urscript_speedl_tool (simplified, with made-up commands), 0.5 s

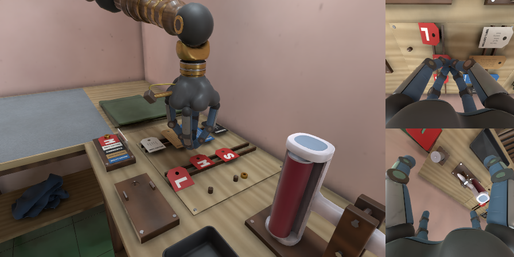R 312 49 141, 0 100 0, -48 0 87, 195, tips 0 -110 179, 109 0 179, 0 109 179, -109 0 179. L 4 297 507, 0 100 1, -98 0 20, 2, tips 0 11 180, 12 0 179, 0 -11 180, -11 0 179. Camera 365, 1 45 89, 100 -3 0

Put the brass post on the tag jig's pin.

right: speedl(in_tool([0.000, 0.000, 0.000, 0.00, 0.00, 0.00]), a=5)
right: rq_move(0)
right: set_thumb([0.000, 0.000, 0.000])
right: set_index([0.000, 0.000, 0.000])
right: set_middle([0.000, 0.000, 0.000])
right: set_ring([0.000, 0.000, 0.000])
left: speedl(in_tool([0.177, 0.133, 0.001, 0.00, 0.00, 0.00]), a=5)
left: rq_move(255)
left: set_thumb([0.000, 0.000, 0.000])
left: set_index([-0.001, -0.002, 0.000])
left: set_middle([0.002, 0.001, 0.000])
left: set_ring([0.000, 0.000, 0.000])
